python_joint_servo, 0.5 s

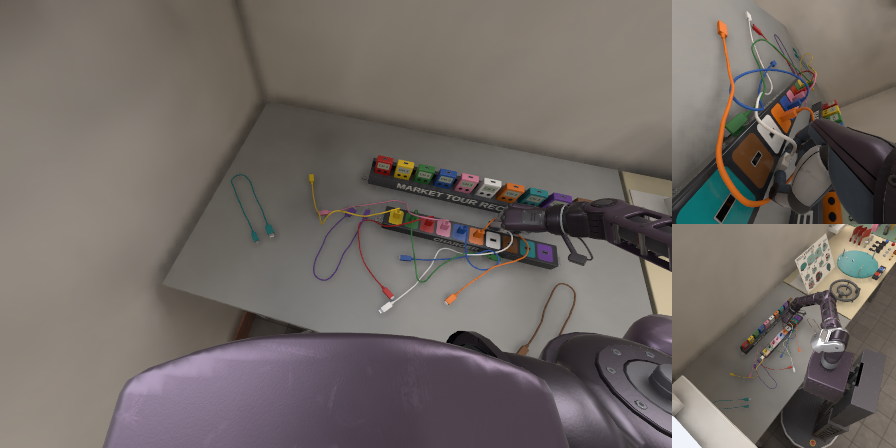R joints 53 73 -98 66 159 -46 -133, 409 -415 821, 26 -1 -96, 25 97 6, 6, tips 13 25 91, 15 50 93, 5 37 54, -9 36 48, -18 35 43. Torso joints 731. Base. Head 0 63. Camera 114 -4 1432, 45 0 -89, 0 -100 0
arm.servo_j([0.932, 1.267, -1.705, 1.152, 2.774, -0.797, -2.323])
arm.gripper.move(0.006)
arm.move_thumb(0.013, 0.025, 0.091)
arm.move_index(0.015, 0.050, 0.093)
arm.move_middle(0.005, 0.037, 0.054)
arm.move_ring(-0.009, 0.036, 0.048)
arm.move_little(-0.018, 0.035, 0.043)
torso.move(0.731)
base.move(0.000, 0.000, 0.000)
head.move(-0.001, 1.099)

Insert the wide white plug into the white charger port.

arm.servo_j([0.858, 1.271, -1.613, 1.157, 2.731, -0.797, -2.306])
arm.gripper.move(0.000)
arm.move_thumb(0.015, 0.030, 0.089)
arm.move_index(0.016, 0.043, 0.089)
arm.move_middle(0.005, 0.037, 0.055)
arm.move_little(-0.018, 0.034, 0.045)
torso.move(0.730)
head.move(0.002, 1.098)
